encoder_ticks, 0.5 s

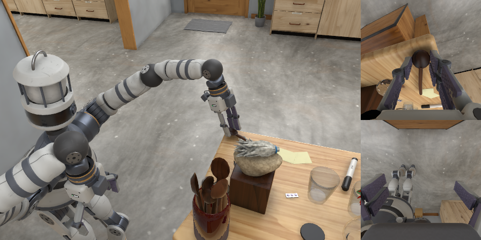R joints 170 38 65 85 -45 -111 45, 345 -220 97, 0 0 -100, 0 -100 0, 120. L joints 144 25 66 45 -62 -87 -4, 586 242 31, 33 -10 -94, 37 93 3, 34. Torso joints 403. Camera 721 -526 746, -30 70 -65, 94 34 -6
3978,2481,2792,3020,1541,790,2562,120,3682,2329,2795,2559,1346,1057,2000,34,403

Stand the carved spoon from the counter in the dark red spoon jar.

3976,2482,2791,3021,1541,792,2562,120,3787,2392,2824,2690,1242,1050,1773,28,403
